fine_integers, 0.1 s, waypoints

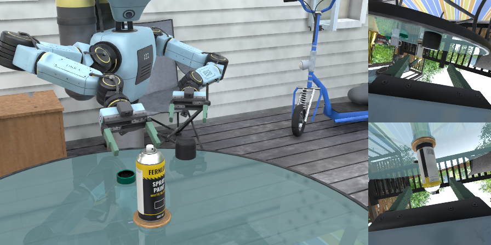R 388 -656 853, 66 -61 -42, 68 74 -1, 95. L 385 -283 793, 28 -91 -30, 96 29 0, 95. Camera 821 -1499 1276, -32 88 -36, 94 35 0
38817,-65628,85282,7339,19057,-4802,9457,38519,-28338,79348,11687,15820,-8617,9510

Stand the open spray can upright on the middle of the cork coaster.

done
